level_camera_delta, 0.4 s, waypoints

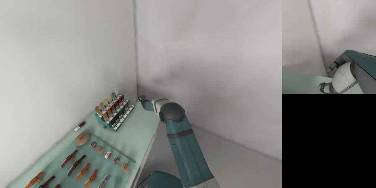R -36 678 669, -67 63 39, 50 0 87, 18, tips 15 24 124, 16 70 125, 6 43 74. Base. Head 28 42. Camera 727, 0 67 74, 100 0 0

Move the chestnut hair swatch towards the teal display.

R498419498499499499522t500486500i500515500m500500500 B500500500
